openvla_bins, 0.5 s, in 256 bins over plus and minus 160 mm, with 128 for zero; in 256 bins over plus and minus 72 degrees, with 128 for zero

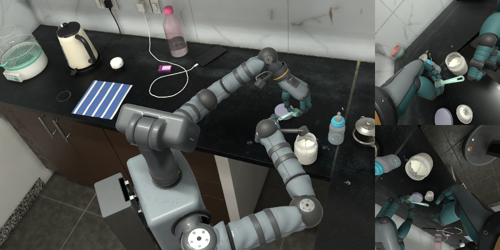R 289 -8 1338, 19 -56 81, 10 83 55, 14, tips 15 27 124, 15 67 125, 6 44 75, -10 40 66, -22 40 59. L 373 -50 1381, 16 67 72, -82 -31 47, 20, tips 15 -29 124, 21 -63 125, 4 -66 126, -13 -58 122, -28 -60 109. Camera 2060, -19 -65 -74

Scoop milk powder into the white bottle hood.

148 121 138 126 128 126 37 128 129 128 128 127 128 128 128 128 128 128 128 128 128 128 128 128 128 128 128 128 13 129 128 128 128 128 128 128 129 128 128 128 128 128 128 128
